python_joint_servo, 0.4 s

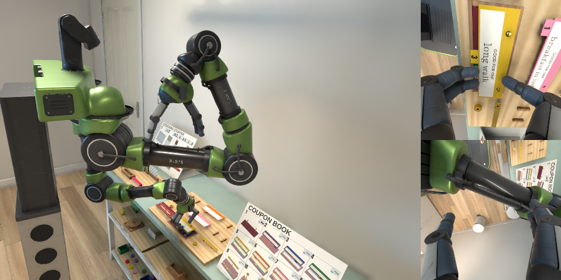R joints 29 78 129 20 115 -14, 232 -344 1450, 0 0 -100, 100 0 0, 126, tips 0 -75 146, 12 74 147, -12 74 147. L joints -40 0 105 -30 -77 -132, 445 -11 844, 2 0 -100, 99 15 2, 34, tips 0 26 128, 12 -26 130, -12 -26 130. Torso joints 651. Base. Camera -65 -999 1707, 50 79 -35, 86 -51 6
right.servo_j([0.502, 1.362, 2.256, 0.350, 2.005, -0.245])
right.gripper.move(0.126)
right.move_thumb(0.000, -0.075, 0.146)
right.move_index(0.012, 0.074, 0.147)
right.move_middle(-0.012, 0.074, 0.147)
left.servo_j([-0.696, -0.004, 1.828, -0.530, -1.338, -2.296])
left.gripper.move(0.034)
left.move_thumb(0.000, 0.026, 0.128)
left.move_index(0.012, -0.026, 0.130)
left.move_middle(-0.012, -0.026, 0.130)
torso.move(0.651)
base.move(0.000, 0.000, 0.000)

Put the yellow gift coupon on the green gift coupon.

left.servo_j([-0.692, 0.001, 1.822, -0.528, -1.335, -2.299])
left.gripper.move(0.019)
left.move_thumb(0.000, 0.022, 0.127)
left.move_index(0.012, -0.023, 0.129)
left.move_middle(-0.012, -0.022, 0.129)
